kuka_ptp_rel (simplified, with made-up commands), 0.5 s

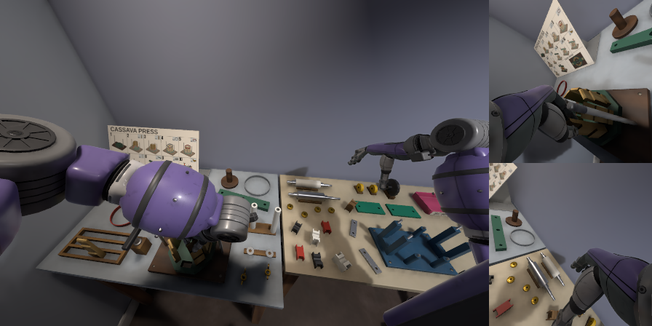R joints 15 48 40 105 59 -90 -13, 387 -512 239, 0 0 -100, 100 0 0, 96, tips 15 -12 123, 21 106 124, 4 106 125, -13 107 122. L joints 112 4 -122 111 69 -100 130, 370 54 139, -18 36 -92, -90 -45 0, 6, tips 15 -36 125, 24 -55 125, 6 -57 125, -10 -40 65. Torso joints 485. Base. Camera 139 -25 605, 73 -22 -65, -29 -96 0

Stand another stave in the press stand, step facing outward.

L: PTP_REL {A1 -0.55, A2 0.74, A3 -0.20, A4 0.35, A5 -0.94, A6 0.75, A7 0.88}
L: GRIP(2.5)
